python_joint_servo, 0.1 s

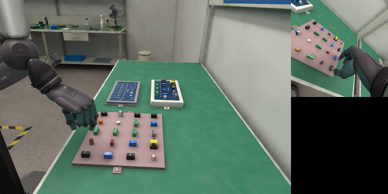R joints 15 34 -19 125 113 29 -135, 448 -151 101, -1 1 -100, 100 0 -1, 21, tips 15 22 124, 15 72 125, 6 44 74, -10 40 66, -21 39 60. Torso joints 732. Base. Camera 646 -589 422, -4 89 -45, 100 6 2
arm.servo_j([0.253, 0.591, -0.332, 2.184, 1.977, 0.510, -2.357])
arm.gripper.move(0.021)
arm.move_thumb(0.015, 0.022, 0.124)
arm.move_index(0.015, 0.072, 0.125)
arm.move_middle(0.006, 0.044, 0.074)
arm.move_ring(-0.010, 0.040, 0.066)
arm.move_little(-0.021, 0.039, 0.060)
torso.move(0.732)
base.move(0.000, 0.000, 0.000)

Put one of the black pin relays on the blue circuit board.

arm.servo_j([0.247, 0.757, -0.359, 2.153, 2.164, 0.616, -2.533])
arm.gripper.move(0.022)
arm.move_ring(-0.009, 0.040, 0.066)
arm.move_little(-0.021, 0.039, 0.059)
